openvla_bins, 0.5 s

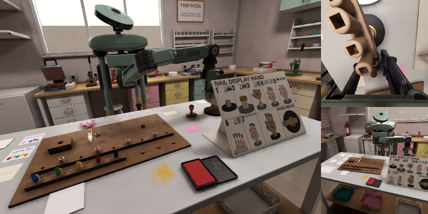R 284 -73 894, 6 94 34, 15 32 -93, 34. Base. Camera 378, -6 -94 -34

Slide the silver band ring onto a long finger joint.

116 96 112 128 127 128 78 128 128 128
